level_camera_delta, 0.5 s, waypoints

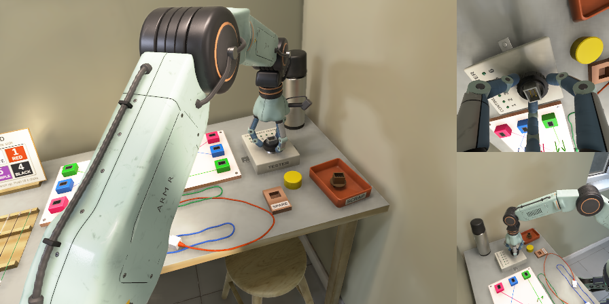R 69 487 667, 0 100 -1, -60 -1 -80, 49, tips 0 -33 147, 28 16 146, -28 17 147. Base. Camera 554, -7 60 79, 99 12 0

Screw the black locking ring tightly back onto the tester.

R500500500500581500480t500533484i462478476m540477474 B500500500
